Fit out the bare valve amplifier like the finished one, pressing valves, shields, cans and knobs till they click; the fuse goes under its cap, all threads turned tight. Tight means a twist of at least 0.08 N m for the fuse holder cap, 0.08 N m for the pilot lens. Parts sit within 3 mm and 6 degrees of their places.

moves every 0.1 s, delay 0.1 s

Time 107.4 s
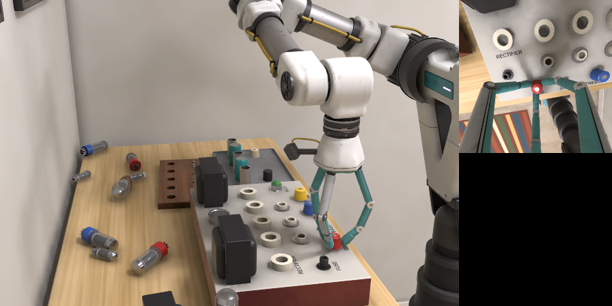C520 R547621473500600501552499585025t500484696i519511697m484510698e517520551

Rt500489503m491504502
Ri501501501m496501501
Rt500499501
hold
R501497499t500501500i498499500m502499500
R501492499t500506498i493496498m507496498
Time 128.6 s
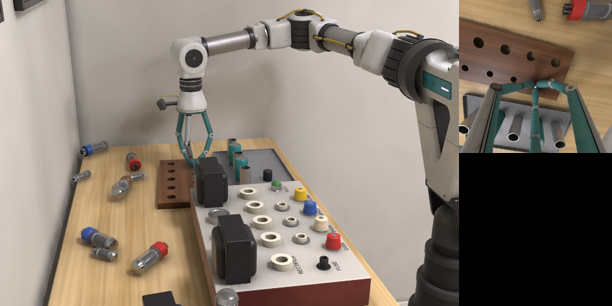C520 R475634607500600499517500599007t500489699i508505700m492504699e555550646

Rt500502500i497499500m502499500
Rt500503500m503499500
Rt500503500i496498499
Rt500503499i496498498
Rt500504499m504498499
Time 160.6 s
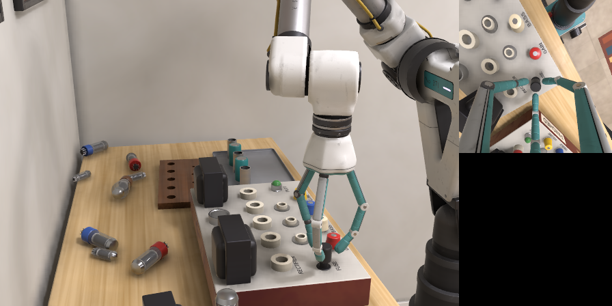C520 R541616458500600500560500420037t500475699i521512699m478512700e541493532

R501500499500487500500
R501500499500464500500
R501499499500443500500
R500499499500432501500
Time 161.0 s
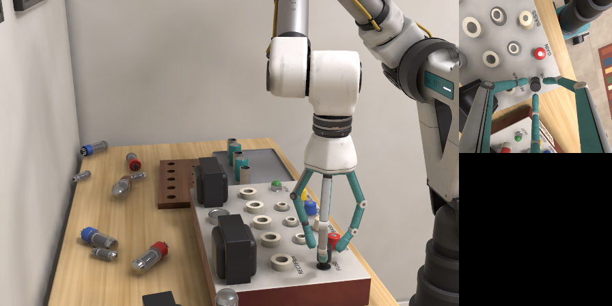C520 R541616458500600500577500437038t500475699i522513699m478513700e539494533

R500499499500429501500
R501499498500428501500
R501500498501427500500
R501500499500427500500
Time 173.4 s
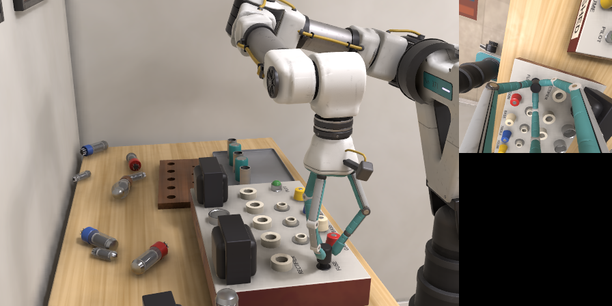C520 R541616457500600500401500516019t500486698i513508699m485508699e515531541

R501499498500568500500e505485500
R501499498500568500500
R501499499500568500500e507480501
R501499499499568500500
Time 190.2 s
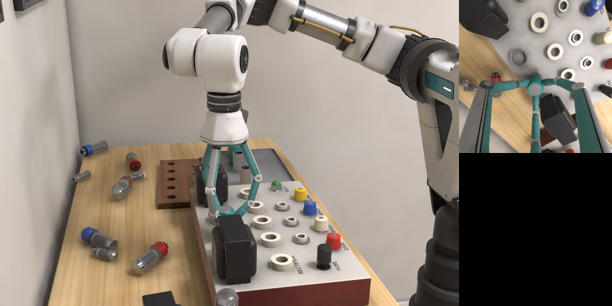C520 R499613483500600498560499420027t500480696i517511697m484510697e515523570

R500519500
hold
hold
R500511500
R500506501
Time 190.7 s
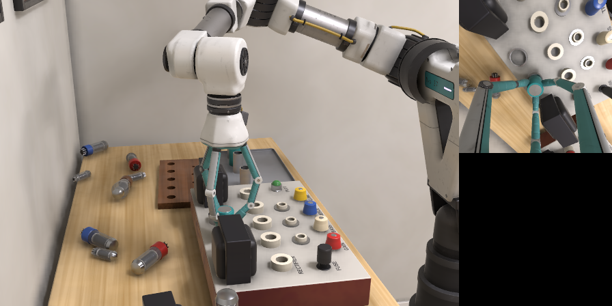C520 R499614483500600498560499420027t500479696i516511697m484510697e515523569

R500501500
R500497501
R501496500
hold
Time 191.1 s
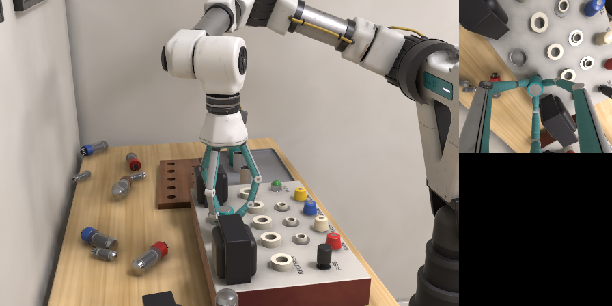C520 R499614483500600499560499420027t500479696i516511698m484510697e515523569

R501497500
hold
hold
R500498500t500526491i468480485m532481485
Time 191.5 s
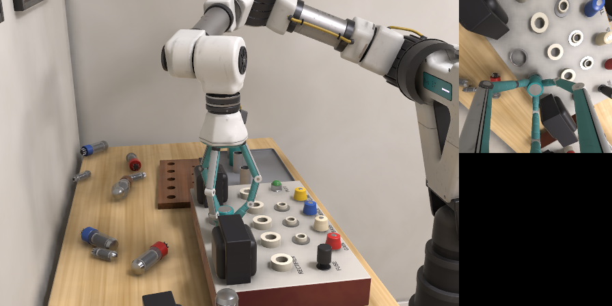C520 R499614483500600499560499420027t500479696i516511698m484510697e515523570

R500499500t500499500i500500501m500500501
Ri501500500m499500500
Rt500498500i501500500m499500500
Rt500498500i500500499m499500499
Rt500498500i501500499m499500499
Rt500494501i507503499m492504500
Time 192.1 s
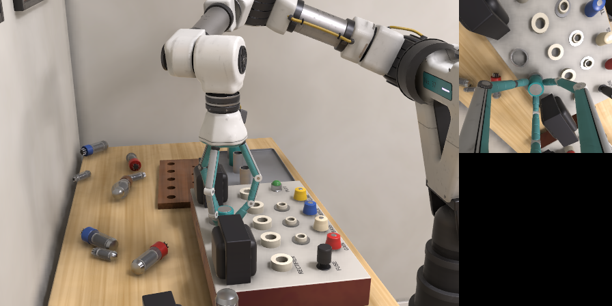C520 R498614483500600499560499420033t500477696i519513699m481512698e515523570

R501500499t500494502i510503500m491504501
R501500499t500495502i508502501
Rt500497502i503501501m497501501
Ri500500501
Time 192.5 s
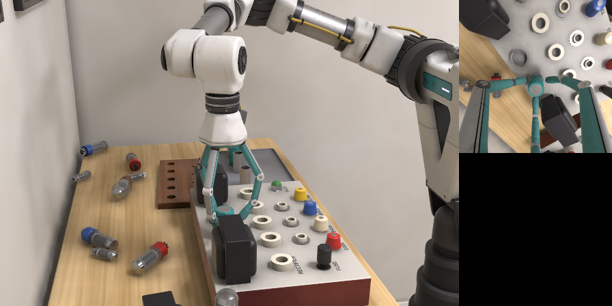C520 R498614483500600499560499420050t500469698i528516698m473516699e515523570

hold
R501496499t500503500i497498500m503499500
R501491499t500504499i495497499m505497499
R501482499t500501500i499499500m501500500
R501471499t500502500i497498500m503498500
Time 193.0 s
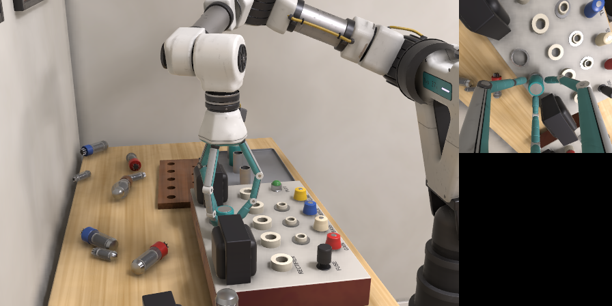C520 R498612483500600499560499420045t500471699i525514699m475514699e515522570

R502464512t500507499i491495498m508495498e509482514
R503463534t500501500i497499500m502499500
R504469556500499500500t500497501i503502501m497502501
R505479571
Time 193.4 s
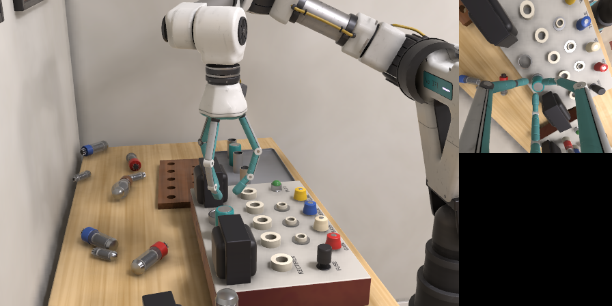C520 R498601490500600499560499420036t500474699i520512698m479512698e518517574

R505489577
R505495579
R505498578
R505500577e532513566
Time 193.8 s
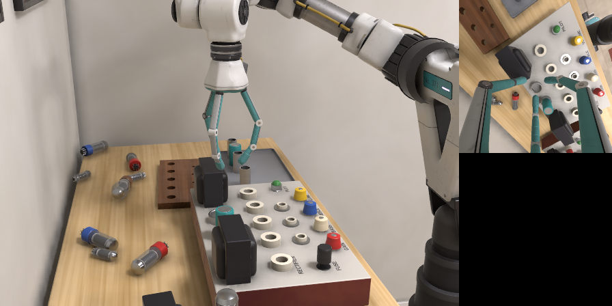C520 R500597517500600498561499420045t500471700i525515700m475515699e525516600

R505502577502499500500e536515564
R505503578e539519561
R505504578e542524559
R505506578e545528556
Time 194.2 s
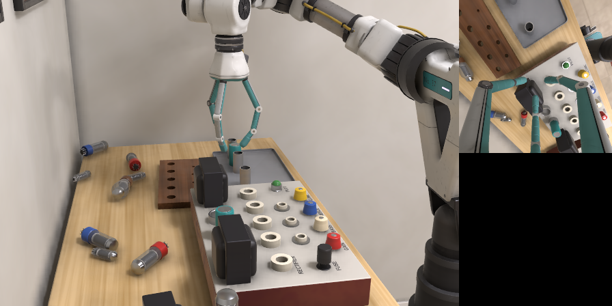C520 R501598545500600499561499421045t500471700i525515700m475515699e538521623

R505508577e547531552
R505509577e549532547
R505511577
R505513577501499500500
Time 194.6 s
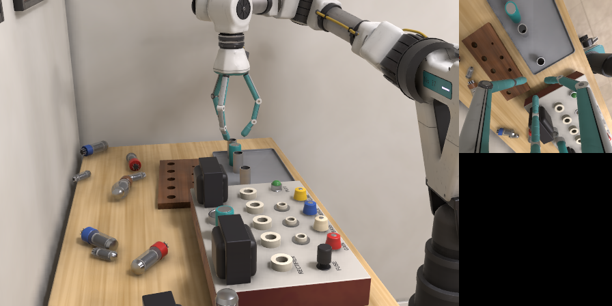C520 R502601572500600499561499421045t500471700i525515700m475515699e554531642

R505515576
R505518576
R505522573
R505527568
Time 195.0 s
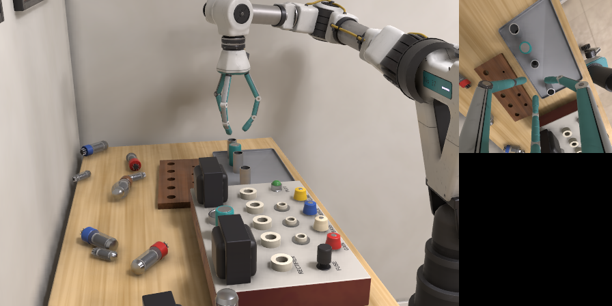C520 R503607599500600499562499422045t500471700i525515700m475515699e571545653

R504528555
R503526536
R502519518
R501510506
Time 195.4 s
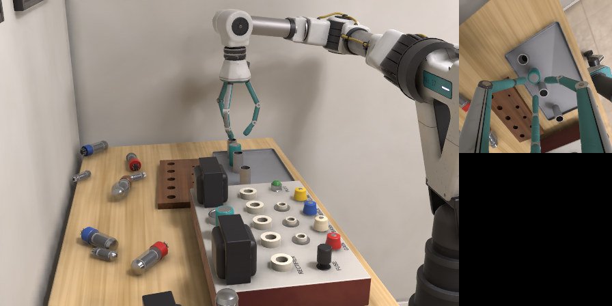C520 R504617617500600499562499422045t500471700i525515700m475515699e583555658

hold
R501499499501500500500
R501499499
hold
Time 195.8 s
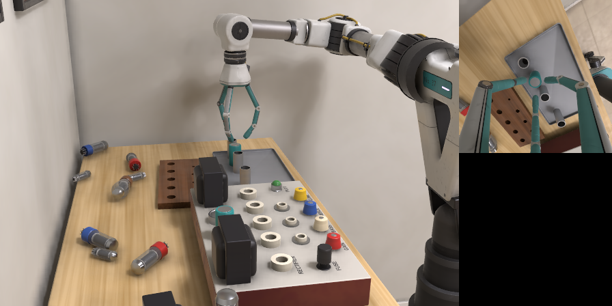C520 R504619619500600500562500422045t500471700i525515700m475515699e584556658

Rt500501500i499499500m501499500
R500503499
R499509500
R499516500
R500520500i501500500
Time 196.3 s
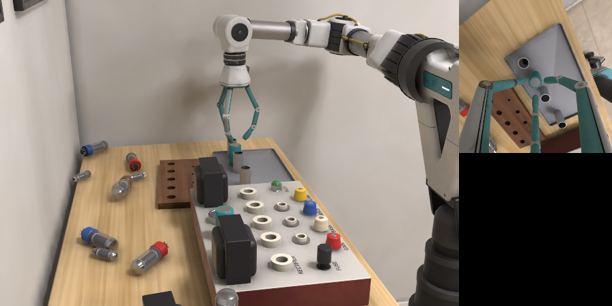C520 R504620619500600500562500422043t500471700i524514699m476514699e583556658

R501518499
R502514499
hold
R501502499
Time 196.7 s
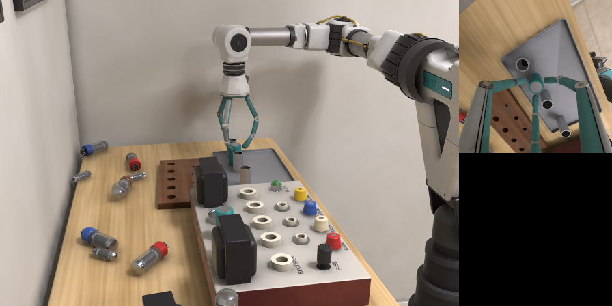C520 R504627619500600500562500422044t500472700i525514700m476514699e584556658

hold
hold
hold
Rt500505500i495498500m504498500
hold
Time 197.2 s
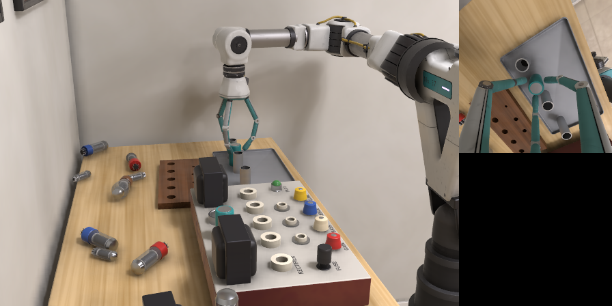C520 R504628619500600500562500422043t500472700i525514700m476514699e584557658

Rt500505500m504498500
Rt500505500i496497500m504498500
Rt500505500i496497500m504498500
Rt500501500i499499500m501500500
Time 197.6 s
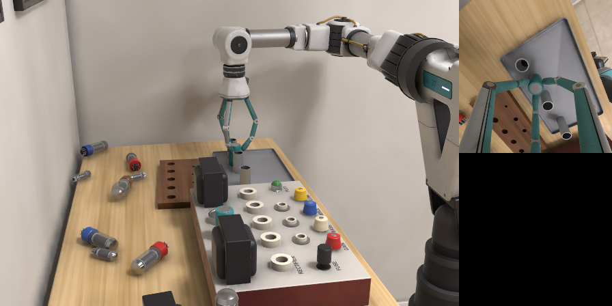C520 R504627619500600500562500422033t500478700i520512700m480511700e584557658

Rt500505498i492496497m507496498
Rt500511496i486492495m513492495
Rt500514495i482490493m518489493
hold
R501496499
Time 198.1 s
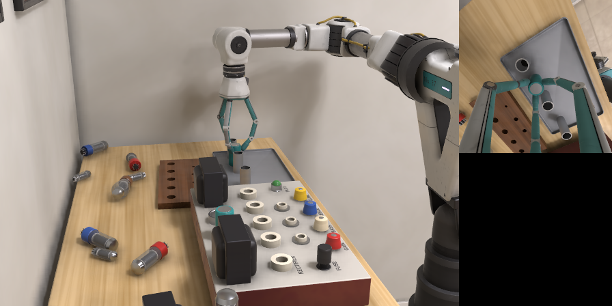C520 R504628619500600500562500422030t500480699i519511699m481511699e584557658

R501491499t500508498i488493496m512493496
R501479497
R501465493500499500500
R500454483
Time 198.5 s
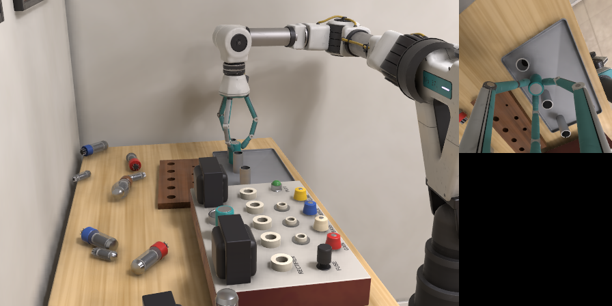C520 R504625619500600500562500422030t500480699i519511699m481511699e584556658

R499450469500498500500t500510497i487492495m514492495
R498452456501498500500t500511497i485491495m516491494e475473490
R497457446501498500500t500513496i483490494m518490493e469467487
R497461441500498500500e467465484
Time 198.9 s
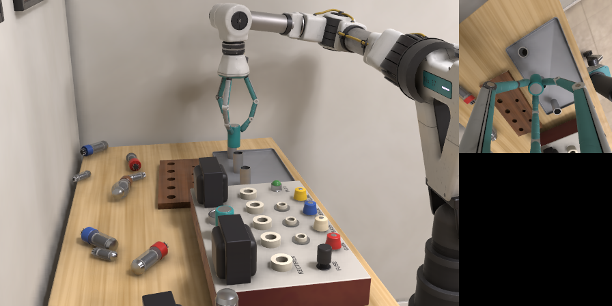C520 R503610610500600500563500423030t500480699i519511699m481511699e578551656

R497466439e467467482
R497470438500498500500
R498472436500498500500
R497475434
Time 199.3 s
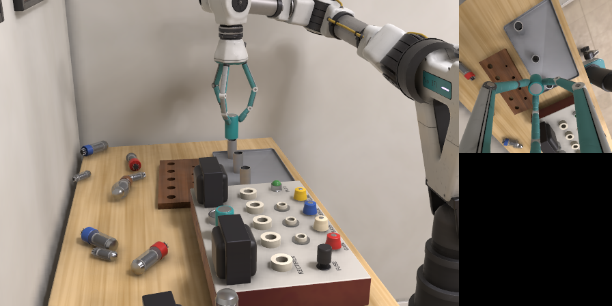C520 R502599592500600501565501424029t500480699i519511699m482511699e565538649

R497477434499498500500e464470468
R497480434e465471465
R497482433499498500500e466472462
R497485432499498500500e465475457
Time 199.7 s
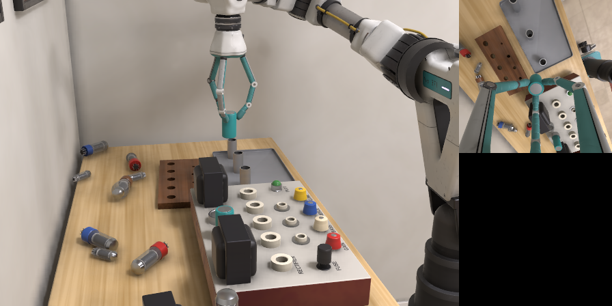C520 R500590567500600501567501426029t500480699i519511699m482511699e551526638

R496487431500498500500e465479455
R497490431500498500500e467481453
R497493431e470483452
R497498431499498500500e472486450
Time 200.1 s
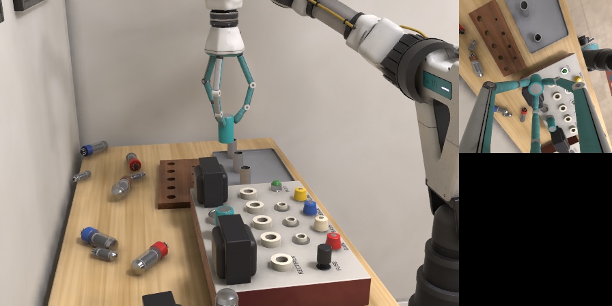C520 R498585543500600501568501427029t500480699i519511699m482511699e539517621

R497502432499498501500
R497509433499498501500
R497518435499498501500
R497529443500498500500
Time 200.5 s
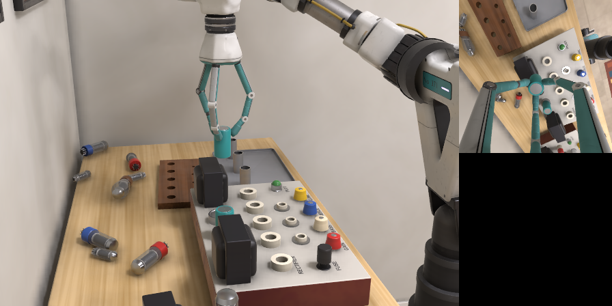C520 R497586520500600501570501429029t500480699i519511699m482511699e529512602

R498540454
R499542469499499500500
R500535483499499501500
R501523493499499501500
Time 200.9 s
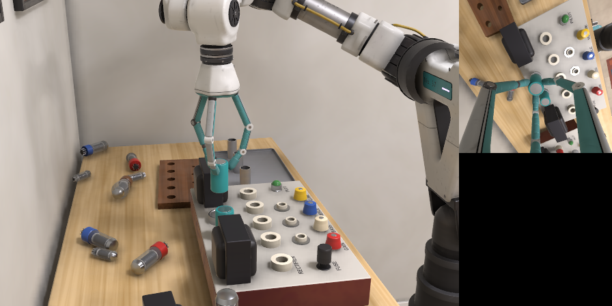C520 R496598502501600501571500430029t500480699i519511699m482511699e521516586

Rt500510498i485492495m515491495
Rt500507498i487494496m512493496
Rt500508498m513492496
R501499499t500510497i485493495m515492495
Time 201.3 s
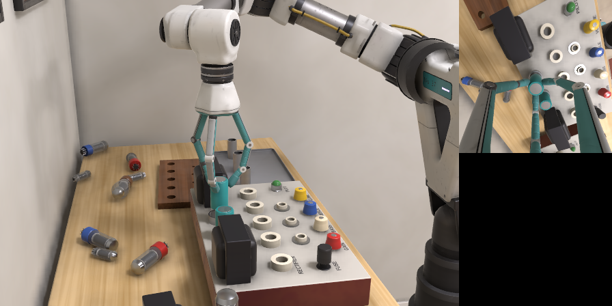C520 R495604501500600501572500431030t500479699i519511699m481511699e519519585

Rt500512497i483491495m517491494
Ri483491494m518490493
R501502500499500500500
R500506500
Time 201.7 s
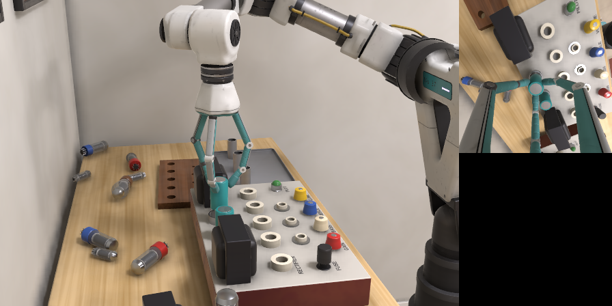C520 R495605501500600500572500431030t500480699i518511699m481511699e519519585

R500509501
R501510500499500500500
R502510499
R502509499e498505500
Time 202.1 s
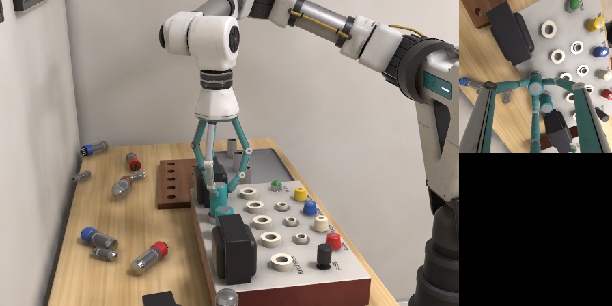C520 R495608501500600499572499431030t500480699i518511699m481511699e519521586

R501509499e498504498
R501509499e498504498
R501507499e498505500
Re499503501
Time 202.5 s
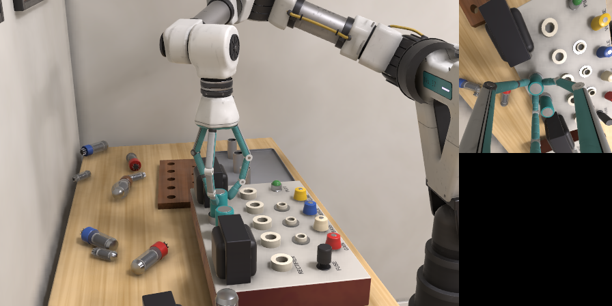C520 R495612501500600499572499431030t500480699i519511699m481511699e518522586

hold
hold
R501502499t500517494i477487491m524488490
R501504499t500533487i459476479m543477478
R501508499t500548476i441466461m559467460
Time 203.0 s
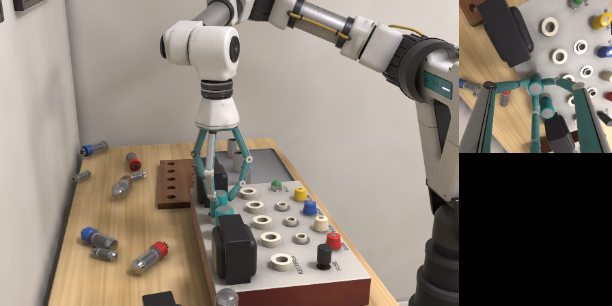C520 R495612501500600499572499431029t500480699i519511699m482511699e518522586

R501511499t500548476i441466460m559466459
R501514499m559465459
R501517499t500547476m558465461
R501519499
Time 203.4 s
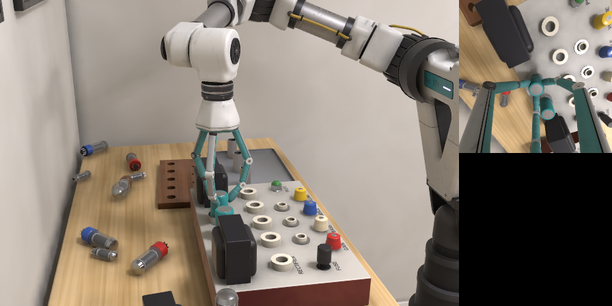C520 R495613501500600498572499430027t500481697i518510698m483511697e518523586

R501519499
R500519499
hold
hold
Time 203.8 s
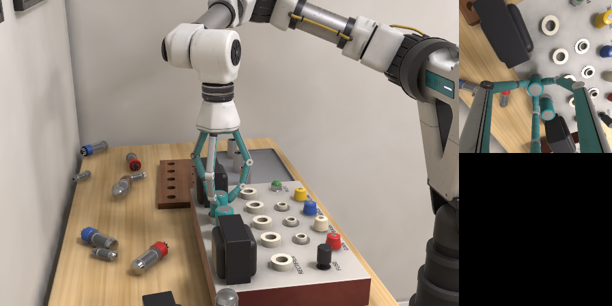C520 R495614501499600498572499430027t500480696i519509697m483510697e517523586

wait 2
R501511499
R501506499
R501500499
R501496499
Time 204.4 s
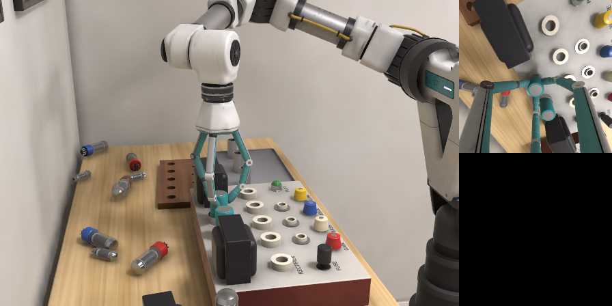C520 R495614501500600498572499430027t500481696i519508697m484511697e517523586

R501495499
hold
hold
R501498499t500537485i453475474m545473474
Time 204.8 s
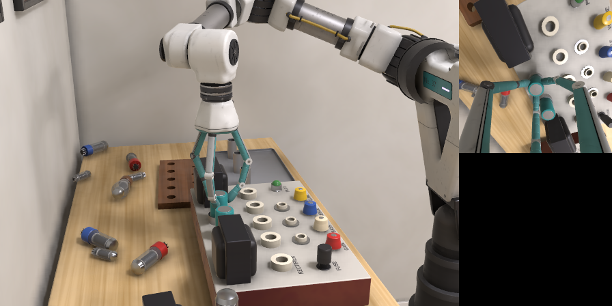C520 R495613501501600499572499430027t500481696i519509698m483511697e518523586

R501499499t500513496i483491494m517490494
Rt500499500i501500500m499500500
Rt500499500i501500500m499500500
Rt500498500i501500500m499500500
Rt500498500i501500500m499501500
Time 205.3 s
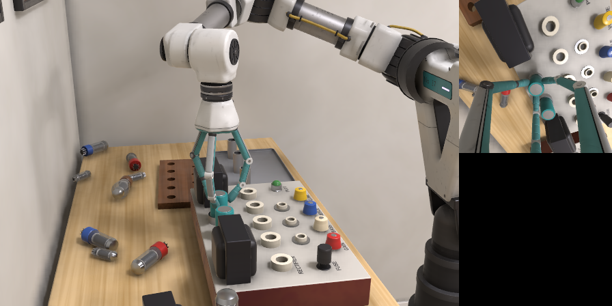C520 R495613501500600498572499431033t500478696i522510698m481512698e518523586

Rt500494500i505503500m494503500
R501500499t500492502i506506501m492504501
Rm493503501
Rt500496502
hold
